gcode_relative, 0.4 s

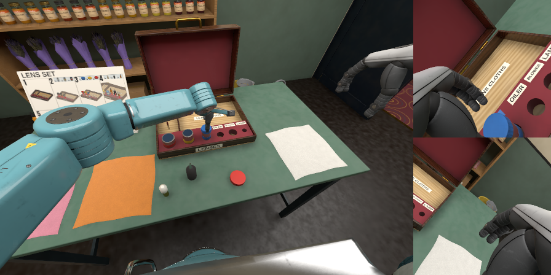R 383 -404 358, 0 0 -100, 100 -5 0, 79, tips 15 0 124, 21 94 126, 4 95 125. L 580 -79 128, 0 0 -100, -99 14 0, 56, tips 15 -11 125, 21 -82 125, 4 -82 125. Base. Head -8 50. Camera 123 -11 585, 64 -9 -77, -14 -99 0

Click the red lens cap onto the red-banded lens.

T1 G91 G1 X2.0 Y43.2 Z-36.5 A0.3 B0.1 C-7.5 S61.6
T1 M100 (thumb) 0.0 13.0 0.5
T1 M100 (index) -0.1 -6.9 1.0
T1 M100 (middle) 0.0 -2.6 0.0
T2 G91 G1 X-13.2 Y30.5 Z47.1 A0.5 B-0.2 C0.5 S56.4
